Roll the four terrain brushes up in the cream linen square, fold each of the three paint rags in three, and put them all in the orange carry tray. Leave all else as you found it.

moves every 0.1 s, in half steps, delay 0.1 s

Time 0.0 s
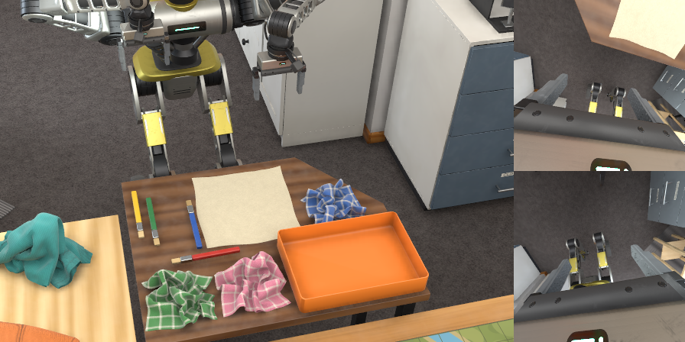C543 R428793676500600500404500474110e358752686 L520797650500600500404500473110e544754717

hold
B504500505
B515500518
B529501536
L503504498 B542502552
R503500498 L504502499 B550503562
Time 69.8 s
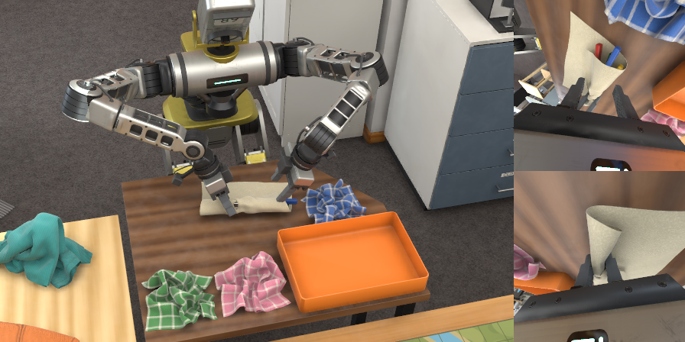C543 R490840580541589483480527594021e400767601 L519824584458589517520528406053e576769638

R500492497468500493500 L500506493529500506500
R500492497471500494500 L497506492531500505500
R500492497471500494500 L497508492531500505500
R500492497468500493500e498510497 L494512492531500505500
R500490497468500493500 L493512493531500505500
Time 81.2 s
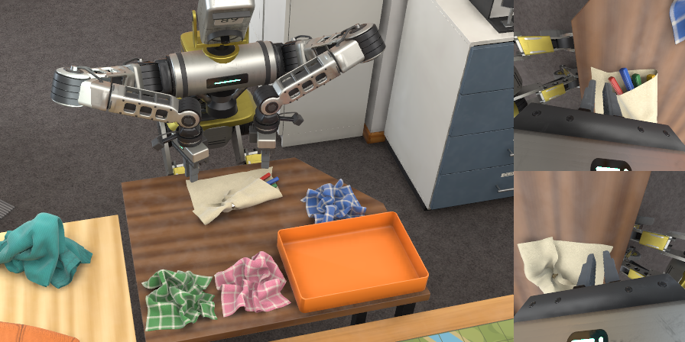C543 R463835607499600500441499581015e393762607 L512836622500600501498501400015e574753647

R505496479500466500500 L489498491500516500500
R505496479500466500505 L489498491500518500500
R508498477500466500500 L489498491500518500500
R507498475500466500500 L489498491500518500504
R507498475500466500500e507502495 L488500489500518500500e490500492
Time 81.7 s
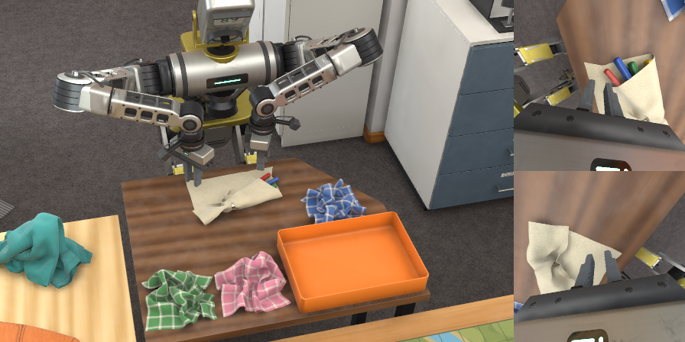C543 R464834601499600500418499558020e394765605 L509835620500600501482501402018e572755644

R507498475500466500504 L488500489500518500500
R507500475500466500500 L488500489500518500500
R509500474500466500500 L488500489500518500504
R507500475500466500500 L488500489500518500500
R507498475500466500500 L488500489500520500500
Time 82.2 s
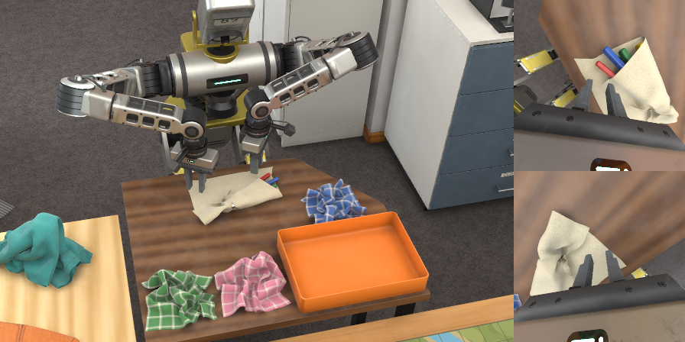C543 R466834594499600500404499529024e396767603 L506835617500600501465501406026e569756641

R507498475500466500500 L488500489500520500500
R508500477500466500503 L489500491500520500500
R507504478500464500500e508504494 L489502491500522500500
R508506480499464498500e508504494 L488504489500524503500
R508516480499464498500e509510491 L486512490500526503500
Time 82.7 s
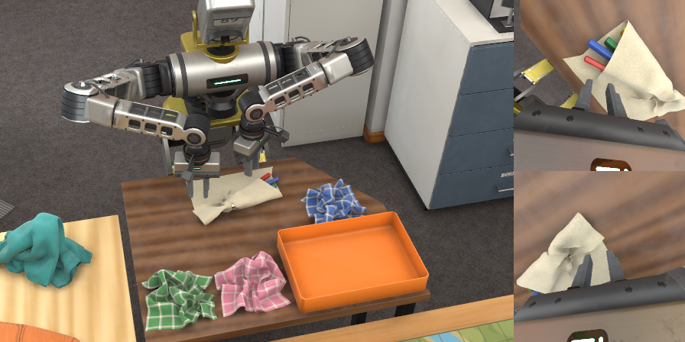C543 R468834588499600500400499497027e399769601 L503835614501600501448501415026e566758638

R506526481500466500500 L486522490500526500500
R504530488500478500500 L491526494500516500500
R502528496500490500500 L499526498500506500500
R500520500 L500520500
R500514500 L500514500
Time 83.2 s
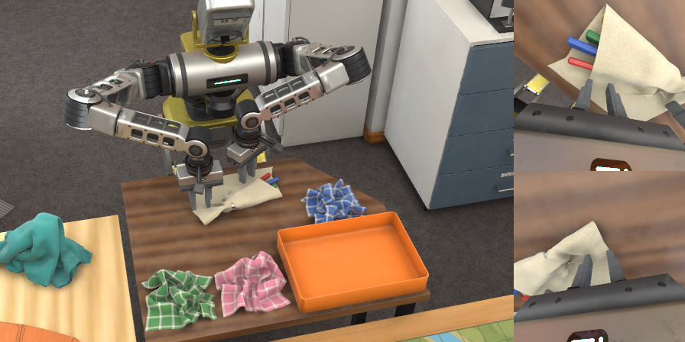C543 R470840584499600500404499473027e401772599 L500840612500600501434500425026e565762635

R500508500 L500506500
hold
hold
hold
R501500502
R506502501 L500502500
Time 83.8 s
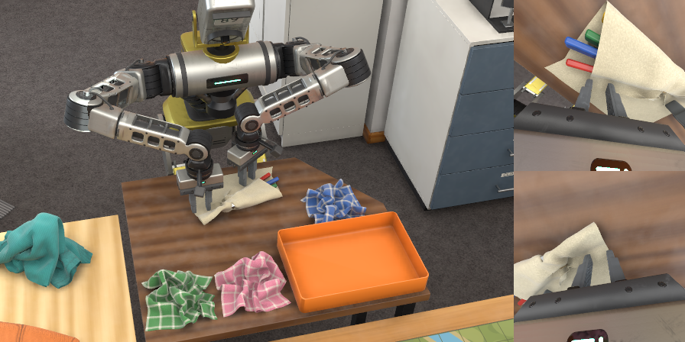C543 R470842584499600500404499473027e401773598 L500842612500600501434500425026e564763634

R508502501 L500504500
L500506500
R500502500500500500497 L500506500500500500497
hold
R500504500500500500497 L500504500500500500497
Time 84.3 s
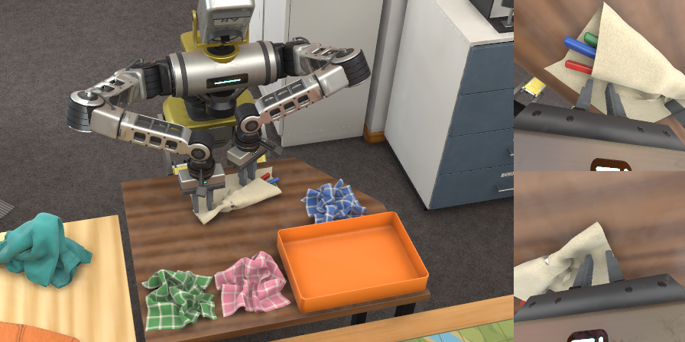C543 R471843584499600500404499473024e402773598 L500843612500600500434500425023e564763634

hold
hold
R500504500
hold
hold
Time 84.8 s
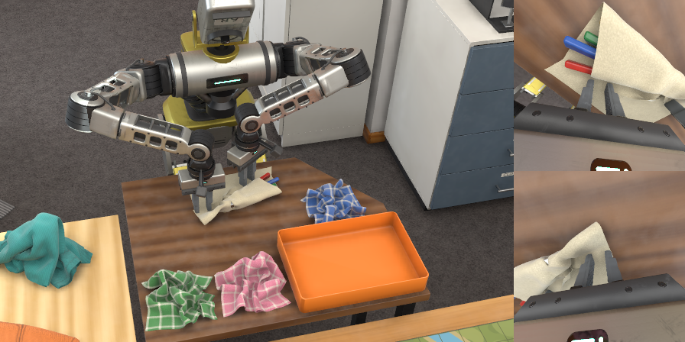C543 R471843584499600500404499473021e402773598 L500843612500600500434500425021e564763634

hold
hold
hold
hold
hold
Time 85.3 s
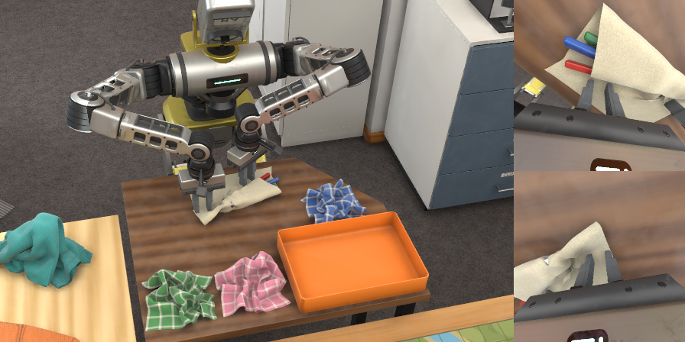C543 R471843584499600500404499473021e402773598 L500843612500600500434500425021e564763634

hold
hold
hold
hold
hold
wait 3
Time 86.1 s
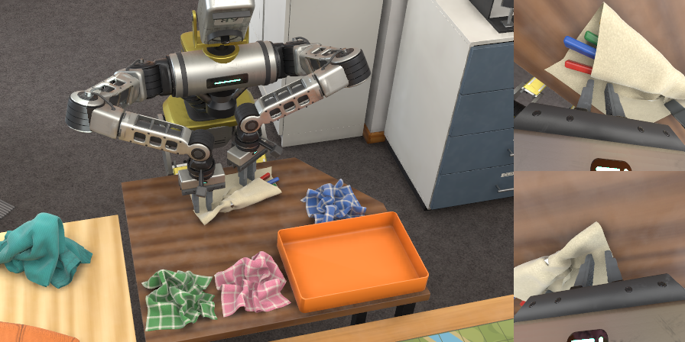C543 R471843584499600500404499473021e402773598 L500843612500600500434500425021e564763634

hold
hold
hold
hold
hold
hold
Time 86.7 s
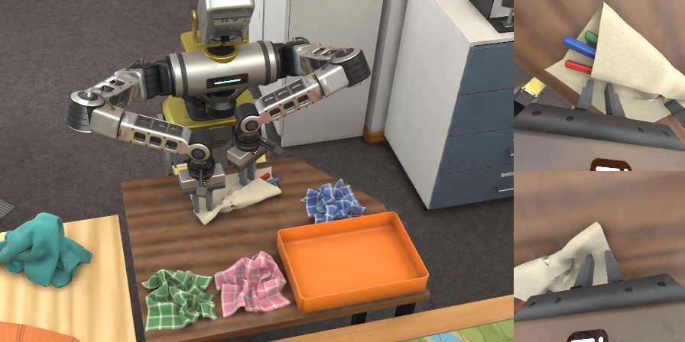C543 R471843584499600500404499473021e402773598 L500843612500600500434500425021e564763634

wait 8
R500506500
hold
R500504500
hold
hold
hold
hold
hold
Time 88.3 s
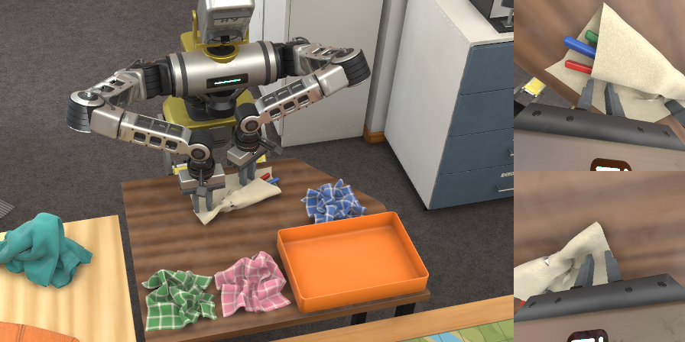C543 R471843584499600500404499473021e402773598 L500843612500600500434500425021e564763634

hold
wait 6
R500504500502500499497 L501506502502500499497
hold
R500504500500500500497 L500504500502500499497
hold
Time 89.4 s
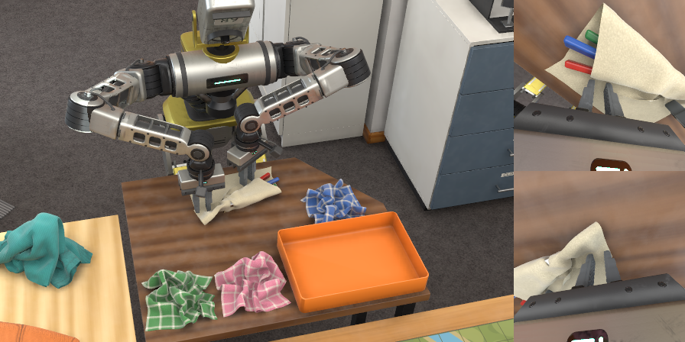C543 R471843584500600500404500473015e402774598 L500843612500600500434500425016e564763634

R500506500
hold
R498504501500500500497 L501504502500500500497
hold
R500506500501500502497 L501504502501500502497
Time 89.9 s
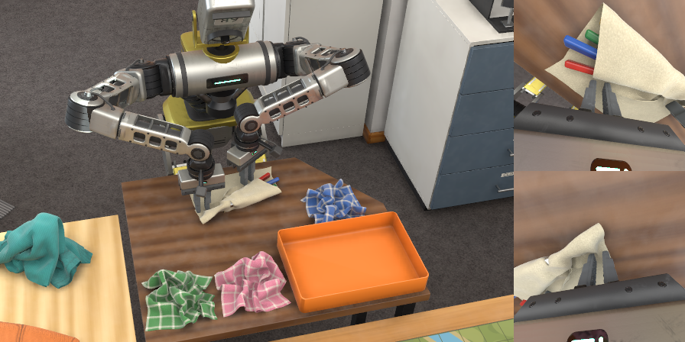C543 R471843584500600499404500473013e402773598 L500843612500600500434500425013e564763634

hold
hold
hold
R500504500502500499497 L500504500502500499497
hold
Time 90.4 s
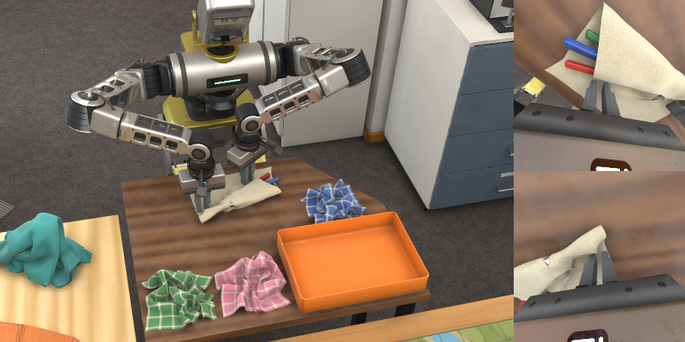C543 R471843584499600500404499473004e402773598 L500843612499600500434500425005e565763634

R500506500
hold
R500506500500500500497 L500504500500500500497
hold
hold
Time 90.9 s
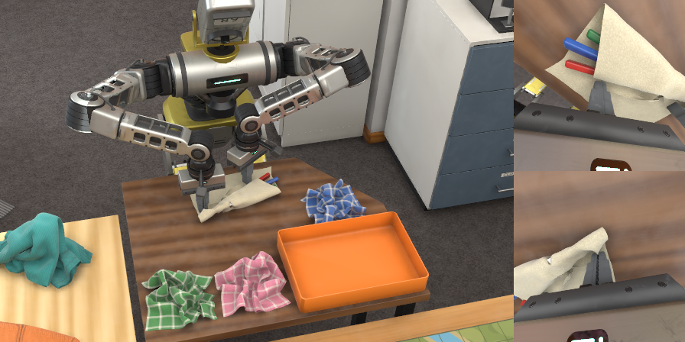C543 R471843584500600500404500473001e402774598 L500843612500600500434500425000e564763634

hold
hold
R498506501500500500507 L500506500
hold
hold
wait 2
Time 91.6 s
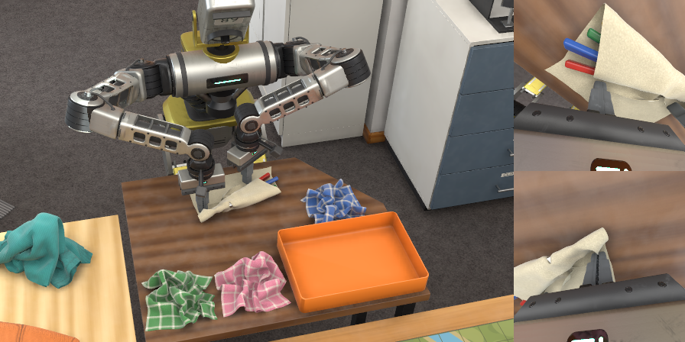C543 R471843584500600499404500473002e402774598 L500843612500600500434500425000e564763634

hold
R500496497 L503496500
R499486496 L504486499
R501478494 L503478498
R501476494502502499500 L502476496
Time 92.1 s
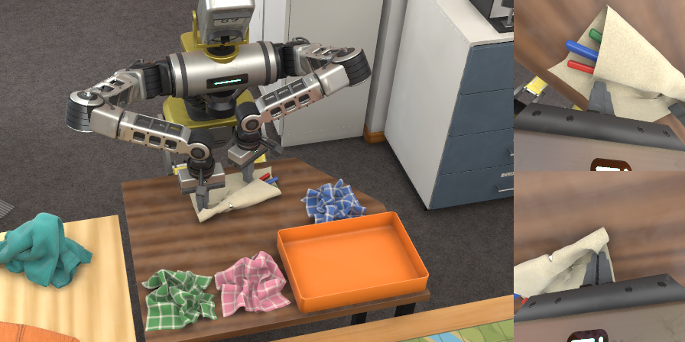C543 R471841584500600500404500473002e402773598 L500841612500600501434500425000e565763634

R502484496 L502484499
hold
L500500500
hold
hold
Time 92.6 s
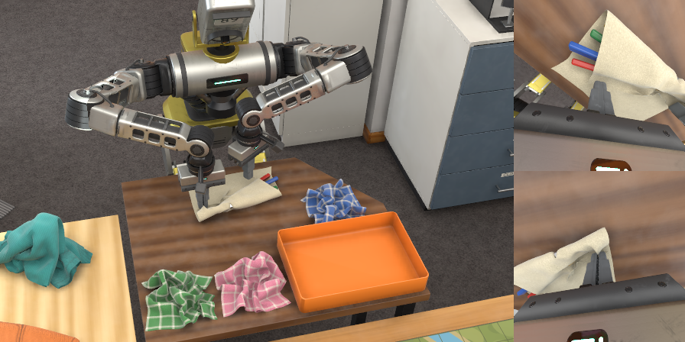C543 R471838583500600501404500474002e402772598 L501838612500600500434500425000e565762635

hold
hold
hold
hold
L500502500500500500514
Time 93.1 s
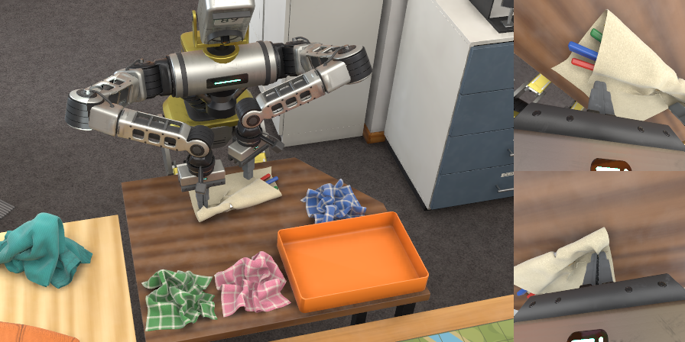C543 R471838583500600501404500474002e402772598 L501838612500600501434500425000e565762635

L499502498
L498500497500502500523
L495500496
L495504496500502500503
L498508497
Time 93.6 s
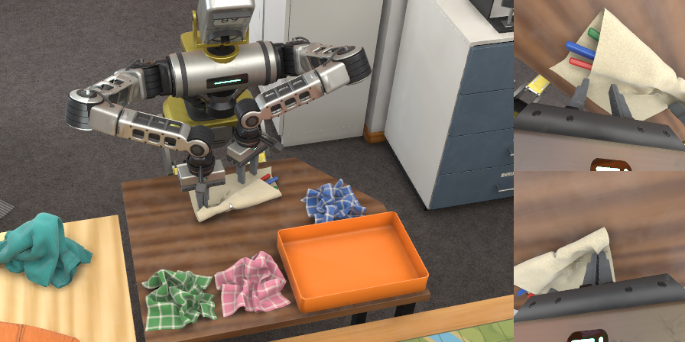C543 R471838583500600501404500474002e402772598 L500838611500600501433500426040e565762635

L500514500
L500516500
L500516500
L500510500
hold
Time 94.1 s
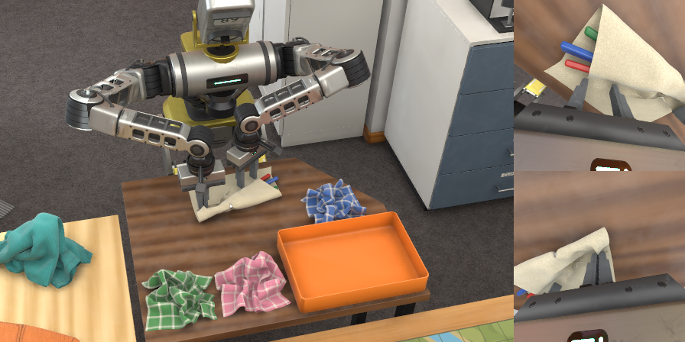C543 R471838583500600501404500474002e402772598 L500842611500600501433500426040e564764634

hold
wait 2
L500502500
L500504500
L500506500
L500508500500500500496
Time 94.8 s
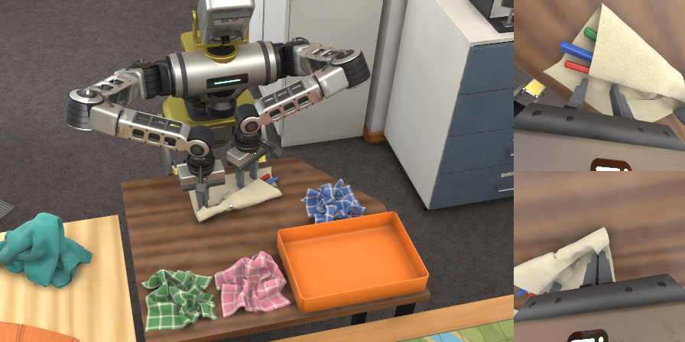C543 R471838583500600501404500474002e402772598 L500842611500600500433500426040e564764633

L500508500
L499508498500500500496
L499506498502502499496
L499506498502502499496
L499506498500500500496
